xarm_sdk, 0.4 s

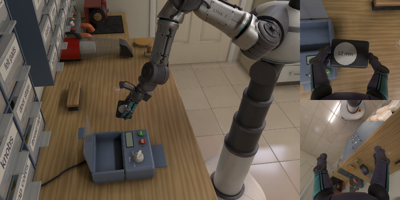R 254 -64 323, 0 0 -100, 0 100 0, 83, tips 0 -50 96, 8 49 97, -8 49 97. L 302 444 112, 47 26 -85, 56 -83 6, 65, tips 0 38 97, 8 -38 98, -8 -38 98. Camera -146 927 697, 45 -62 -64, -80 -60 2
right.set_servo_cartesian([254.0, -63.9, 323.5, 180.0, 0.1, -180.0])
right.set_gripper_position(850)
right.move_thumb(0.0, -49.8, 96.1)
right.move_index(7.6, 49.0, 96.9)
right.move_middle(-7.6, 49.0, 96.9)
left.set_servo_cartesian([302.2, 443.7, 111.8, 176.0, -32.0, 36.2])
left.set_gripper_position(661)
left.move_thumb(0.0, 37.8, 96.9)
left.move_index(7.6, -38.3, 97.6)
left.move_middle(-7.6, -38.2, 97.6)

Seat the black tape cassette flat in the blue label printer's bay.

right.set_servo_cartesian([254.0, -63.9, 323.7, 180.0, 0.1, -180.0])
left.set_servo_cartesian([269.3, 538.8, 103.8, 179.5, -28.3, 43.7])
left.set_gripper_position(510)
left.move_thumb(0.0, 17.2, 95.8)
left.move_index(7.6, -20.9, 97.5)
left.move_middle(-7.6, -21.9, 97.7)
